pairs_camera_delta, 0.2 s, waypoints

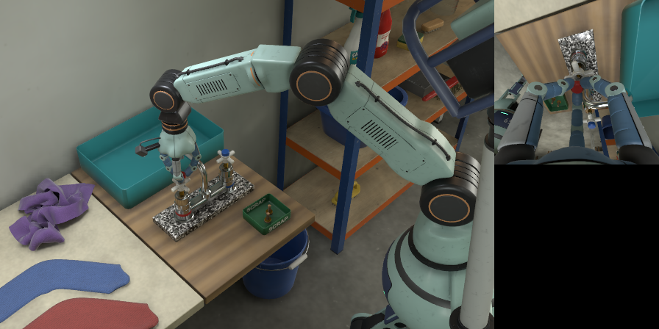R -164 24 1526, 2 74 67, 2 -67 74, 13, tips 0 -13 145, 12 8 145, -14 9 146. Base. Camera 1226, 0 -74 -68

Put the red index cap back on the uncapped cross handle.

position x=-4 y=+3 z=+6 rotation rx=+0.0 ry=-0.5 rz=+0.0 grip=+32 thumb thumb_x=+0 thumb_y=+35 thumb_z=-29 index index_x=-43 index_y=-25 index_z=-48 middle middle_x=+43 middle_y=-27 middle_z=-48 | base forward=+1 left=+0 turn_left=+0.0
